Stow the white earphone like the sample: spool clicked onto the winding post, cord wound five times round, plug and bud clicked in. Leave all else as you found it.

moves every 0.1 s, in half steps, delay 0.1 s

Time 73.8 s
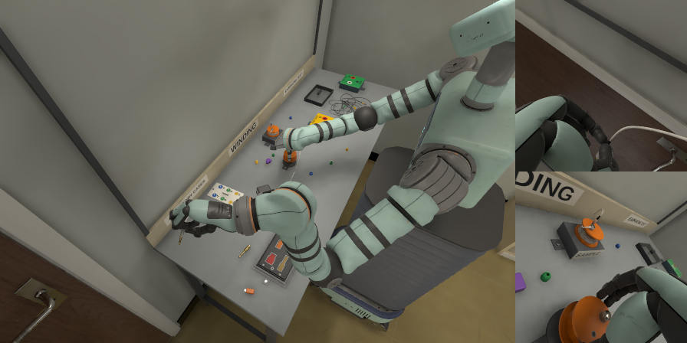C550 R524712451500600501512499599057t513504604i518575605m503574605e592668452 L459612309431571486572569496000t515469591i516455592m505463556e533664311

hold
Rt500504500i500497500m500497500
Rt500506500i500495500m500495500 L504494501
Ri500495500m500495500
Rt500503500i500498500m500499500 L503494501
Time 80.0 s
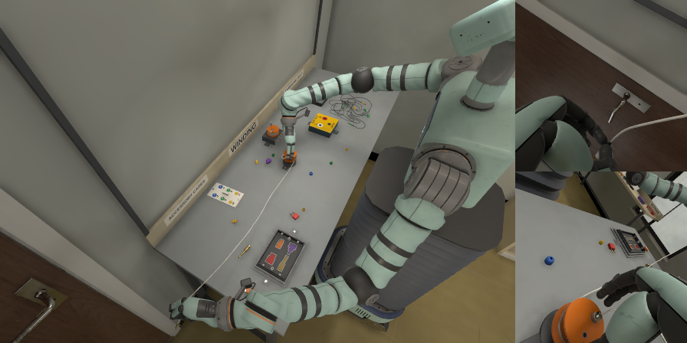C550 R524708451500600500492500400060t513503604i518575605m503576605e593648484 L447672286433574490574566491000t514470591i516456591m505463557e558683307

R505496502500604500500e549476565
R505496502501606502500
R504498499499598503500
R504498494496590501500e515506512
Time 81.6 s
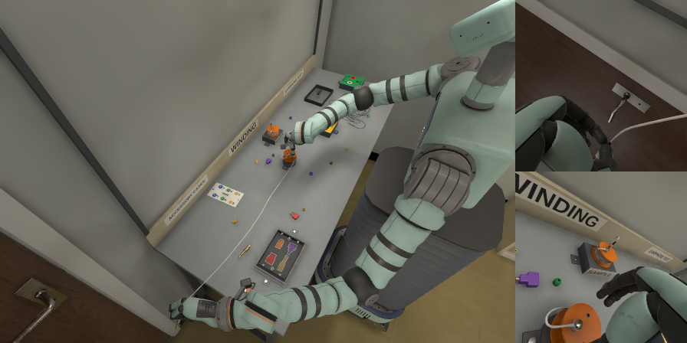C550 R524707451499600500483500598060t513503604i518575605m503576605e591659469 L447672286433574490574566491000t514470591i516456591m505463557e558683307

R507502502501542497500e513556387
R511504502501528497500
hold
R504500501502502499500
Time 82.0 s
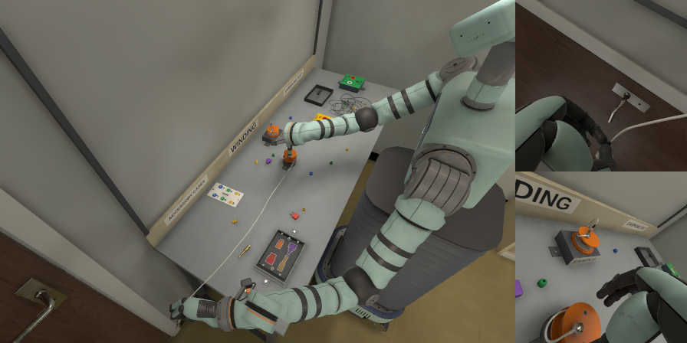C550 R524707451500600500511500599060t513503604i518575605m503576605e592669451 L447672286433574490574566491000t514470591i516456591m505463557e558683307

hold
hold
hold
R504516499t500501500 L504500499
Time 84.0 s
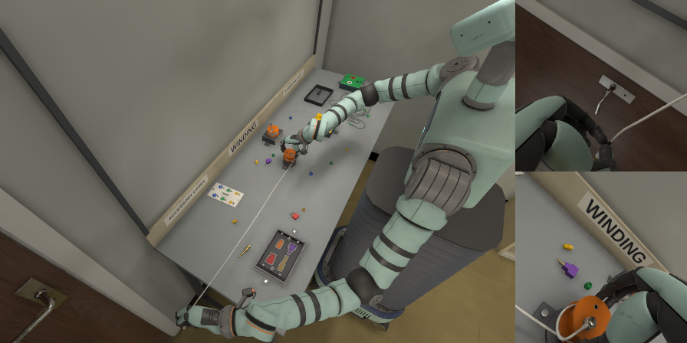C550 R524713451500600501417500556050t513508605i518570605m503571605e602662484 L447687286434575491575565489000t514470591i516456592m505463557e561685307

R501496502498398501500 L510500516
R503496501497398499500 L510500516500502500500
R503496501497400499500 L510502516500502500500
R501494502498404501500 L510502516499502498500
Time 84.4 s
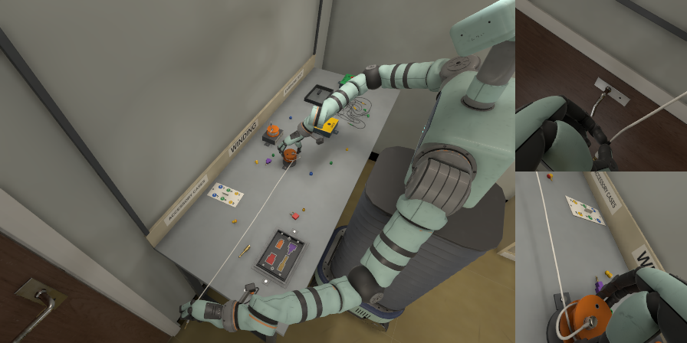C550 R525713451501600501401501483049t513509605i518570605m503571605e606651496 L448688290435575492576564489000t514469590i516455592m505463557e562686308

R497494503498408501500 L509502514499502498500
R497494503498406501500 L509502514
R500492500498402501500 L510500516500502500500
R501494497498412501500 L509500514
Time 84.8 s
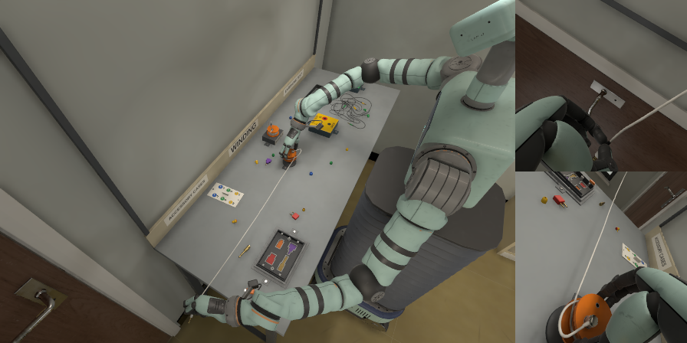C550 R524713451501600502437502423049t514509605i518570605m503571605e602647495 L450689293435576493576564488000t514469590i516455592m505463557e564688310

R501496497498430501500t499503500m500498500 L509502512499502498500t501497499
R501496497498458501500t500501500i500499500m500499500
Rt500499500i500501500m500501500
R504496499500496500500t500499500m500502500
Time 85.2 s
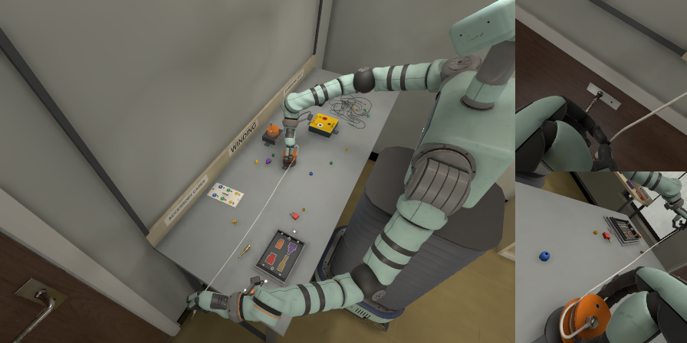C550 R524713451500600500483500401049t513509605i518570605m503571605e595650485 L451690295436577493577563486000t514469590i516455592m505463557e565688311

Rt500499500i500503500m500503500
Rt500498500i500503500m500503500
Rt500496500i500504500m500504500
Rm500502500
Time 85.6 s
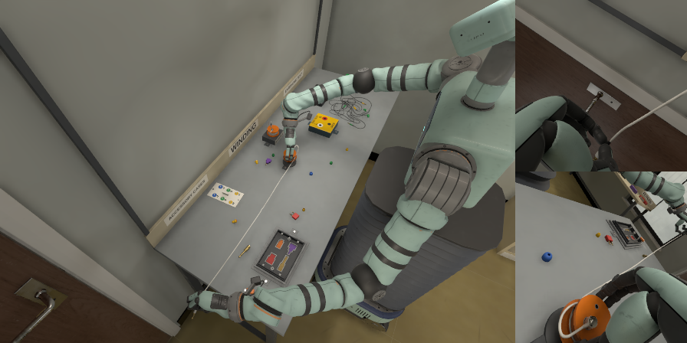C550 R524712451500600500485500401054t514507605i518573605m503574605e594650485 L451690295436577493577563486000t514469591i516455592m505463557e565688311

R503496501t500498500
Rt500499500
hold
Rt499499500
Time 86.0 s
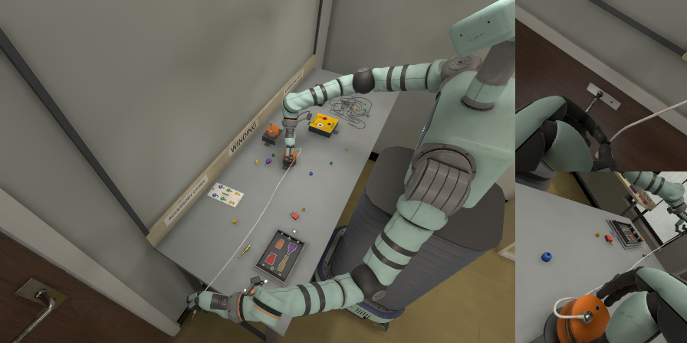C550 R524712451500600500485500401059t514504605i518575605m503576605e594650485 L451690295436577493577563486000t514469591i516455592m505463557e565688311

L503496501
R503480501
R503460501500504500500
R503466501500536500500
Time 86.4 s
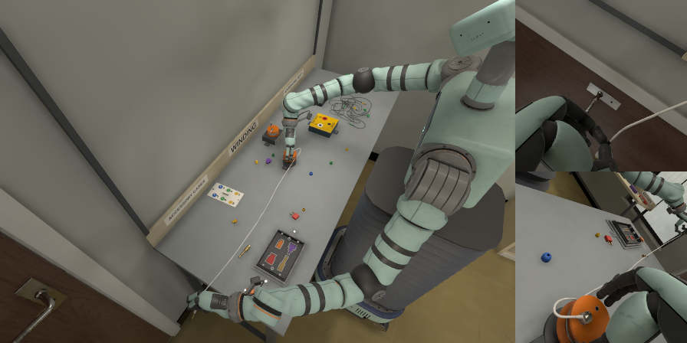C550 R524711451500600500485500401060t513503605i518575605m503576605e594649485 L451690295436577493577563486000t514469591i516455592m505463557e565688311

R503484501500576500500
R504496501500596500500
R504498501501598502500
R504496499499594503500
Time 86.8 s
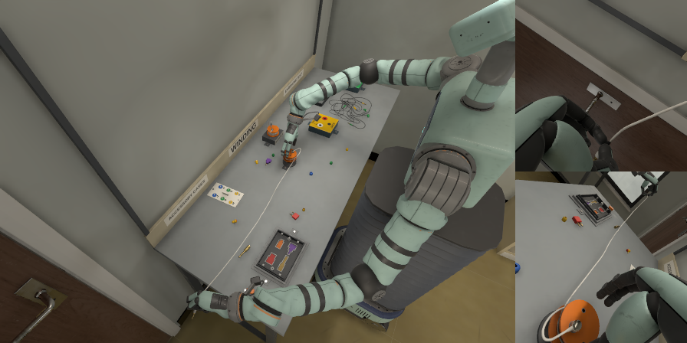C550 R524707451501600502441502419060t513503605i518575605m503576605e602645496 L451690295436577493577563486000t514469591i516455592m505463557e565688311

R503496497496590501500e512502510
R502498499498592501500
R501498502501598502500
R501496502501604504500
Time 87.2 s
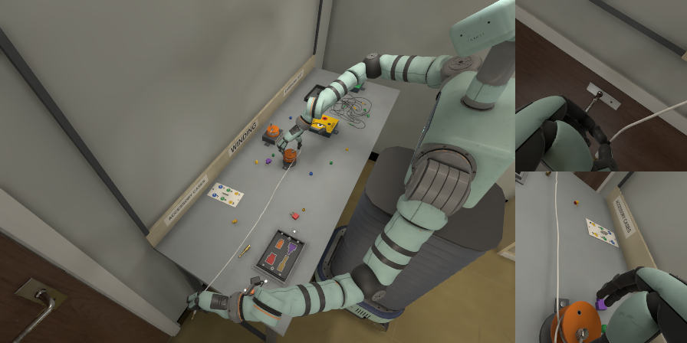C550 R524707451501600500403501475060t513503605i518575605m503576605e604644499 L451690295436577493577563486000t514469591i516455592m505463557e565689311

R501496502501606502500
R501496502501604502500
R501496502503604501500
R503498501502604499500
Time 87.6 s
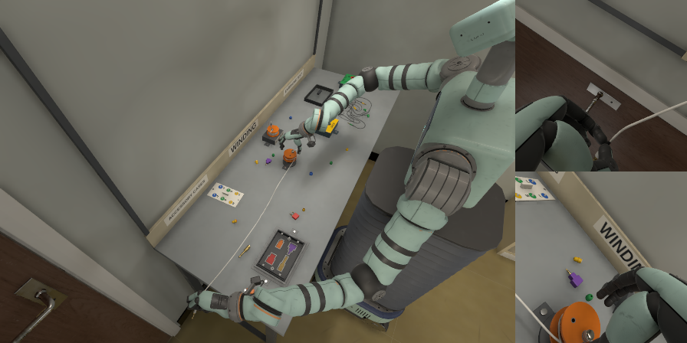C550 R524707451500600499414500551060t513503605i518575605m503576605e600653489 L451690295436577493577563486000t514469591i516455592m505463557e565689311

R503498501502602499500e459526410
R504498501502592499500
R504498501502572499500
R501496497502554499500e491534421
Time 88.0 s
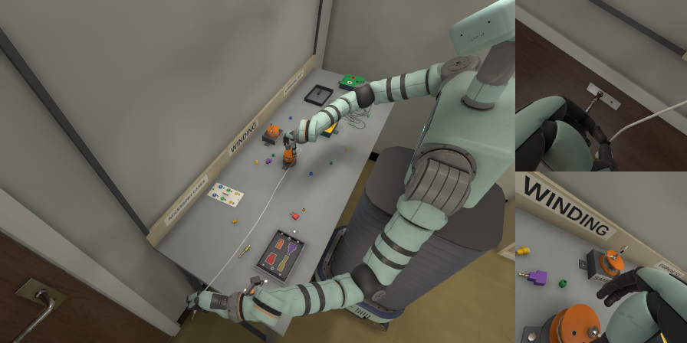C550 R524707451499600500471500596060t513503605i518575605m503576605e592659472 L451690295436577493577563486000t514469591i516455592m505463557e565688311

R502496499500548500500e508560393
R507502502501544497500e510548392
R511504500503526497500
R508502499
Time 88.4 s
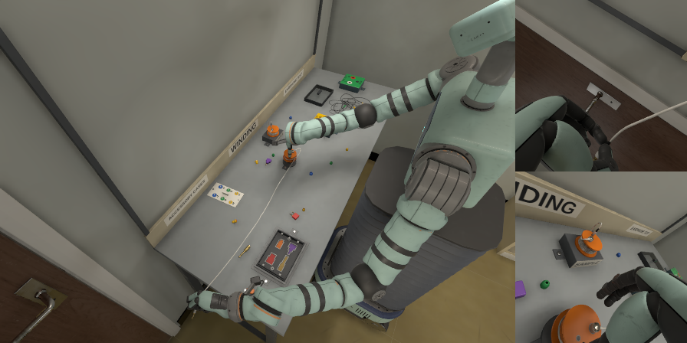C550 R523706451499600500509500600060t513503605i518575605m503576605e592668453 L451690295436577493577563486000t514469591i516455592m505463557e565689311

hold
hold
hold
hold
